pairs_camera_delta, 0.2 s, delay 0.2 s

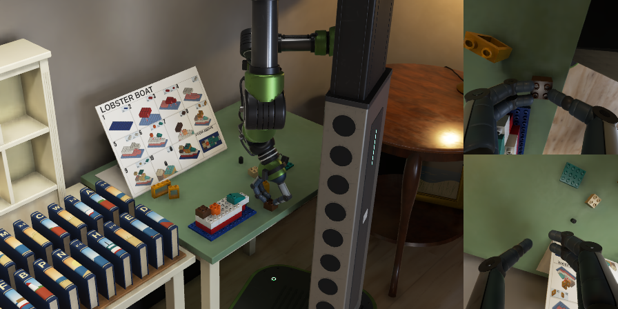R 79 -186 2339, 0 86 52, -26 50 -83, 25, tips 0 -22 145, 12 21 147, -12 21 147. L 117 145 2111, -1 86 51, 77 33 -54, 18, tips 0 18 129, 12 -17 130, -12 -17 130. Base. Camera 1967, 1 -86 -51

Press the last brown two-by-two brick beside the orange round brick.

R: position x=+0 y=+0 z=+0 grip=+1 thumb thumb_x=+0 thumb_y=-1 thumb_z=+0 index index_x=+0 index_y=+1 index_z=+0 middle middle_x=+0 middle_y=+1 middle_z=+0 | L: position x=+0 y=-7 z=-4 grip=-15 thumb thumb_x=+0 thumb_y=-6 thumb_z=-3 index index_x=+0 index_y=+4 index_z=-1 middle middle_x=+0 middle_y=+3 middle_z=-2 | base forward=+0 left=+0 turn_left=+0.0
